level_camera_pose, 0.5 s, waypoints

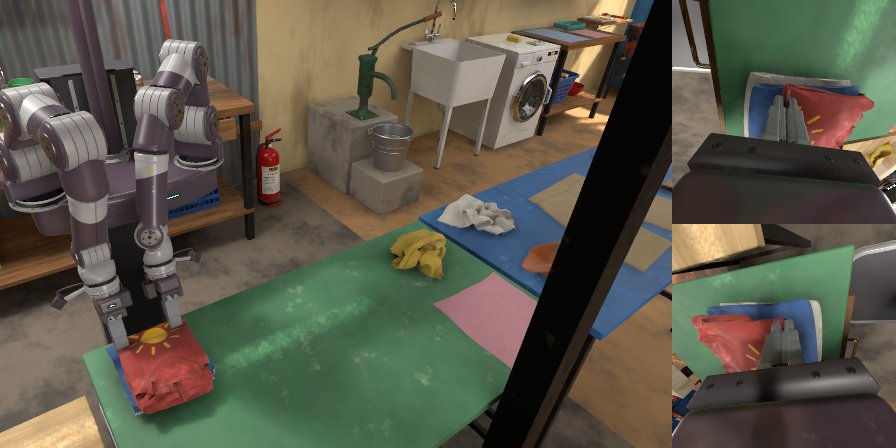R -437 841 764, 19 95 -25, -57 31 76, 5. L -337 841 835, 18 95 -26, 57 -32 -76, 6. Base. Camera 1709, 3 55 84, 100 -6 0
R391710441519595475443531576005 L416710459518595474557468424006 B500500500

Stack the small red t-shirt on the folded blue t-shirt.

R388710445519595476442531576000 L413710463518595475557469424000
